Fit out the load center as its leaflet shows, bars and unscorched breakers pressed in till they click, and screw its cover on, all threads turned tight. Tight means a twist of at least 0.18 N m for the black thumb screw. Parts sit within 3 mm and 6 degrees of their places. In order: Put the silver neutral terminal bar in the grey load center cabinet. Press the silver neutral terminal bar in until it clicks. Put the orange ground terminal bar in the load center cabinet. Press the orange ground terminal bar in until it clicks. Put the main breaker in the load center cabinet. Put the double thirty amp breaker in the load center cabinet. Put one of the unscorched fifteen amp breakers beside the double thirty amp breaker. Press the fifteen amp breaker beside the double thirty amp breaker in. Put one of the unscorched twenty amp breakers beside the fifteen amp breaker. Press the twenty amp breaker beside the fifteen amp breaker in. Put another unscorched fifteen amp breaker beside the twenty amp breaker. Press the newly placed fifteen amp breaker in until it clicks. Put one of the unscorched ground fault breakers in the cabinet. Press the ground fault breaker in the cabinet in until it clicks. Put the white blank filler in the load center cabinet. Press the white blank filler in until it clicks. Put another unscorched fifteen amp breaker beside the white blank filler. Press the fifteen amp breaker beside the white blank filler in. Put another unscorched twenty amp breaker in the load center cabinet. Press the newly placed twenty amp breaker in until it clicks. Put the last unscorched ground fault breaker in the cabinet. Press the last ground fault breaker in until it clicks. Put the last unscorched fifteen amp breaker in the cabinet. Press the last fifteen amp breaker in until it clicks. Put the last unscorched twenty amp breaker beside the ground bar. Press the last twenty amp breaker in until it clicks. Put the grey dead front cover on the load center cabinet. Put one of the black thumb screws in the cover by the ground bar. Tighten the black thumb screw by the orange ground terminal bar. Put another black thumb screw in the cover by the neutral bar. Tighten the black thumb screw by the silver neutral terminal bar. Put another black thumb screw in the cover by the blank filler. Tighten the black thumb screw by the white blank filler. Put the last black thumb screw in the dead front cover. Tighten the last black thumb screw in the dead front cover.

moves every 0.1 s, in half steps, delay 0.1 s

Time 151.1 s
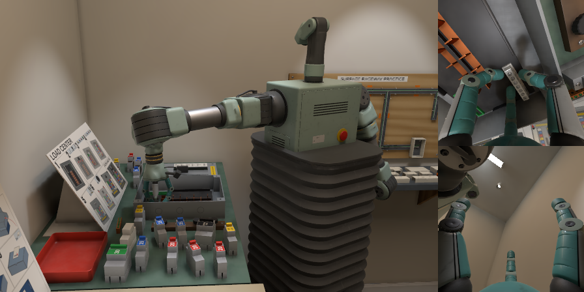C517 R602566637487401492494493600142t500418647i571541647m429541647e662643599 L448644556506600495508494400030t500524646i520488646m480488646e457560495

L487462515505500506500
L474478526511502512500
L476504524
L487522515507500507500
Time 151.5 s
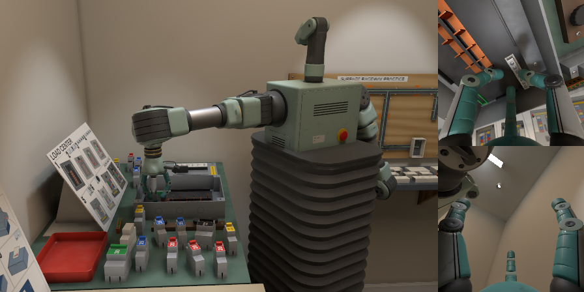C517 R602566637487401492494493600142t500418647i571541647m429541647e662643599 L444639560501600499507499400031t500524646i520488646m480488646e457559495

L497530505
L500532500502500501500
L500532500t500501502
hold
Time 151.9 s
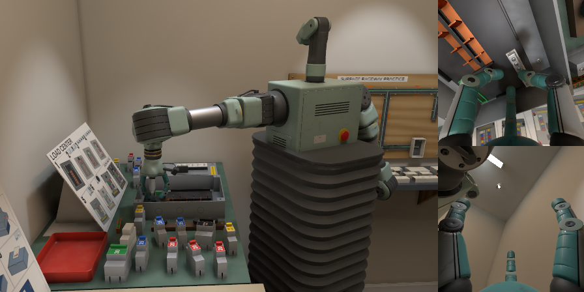C517 R603566637487401492494492600142t500418647i571541647m429541647e661643599 L444640560500600498508498400030t500522644i520488646m480488646e456559496

Lt500502504
Lt500503504
hold
Lt500503505
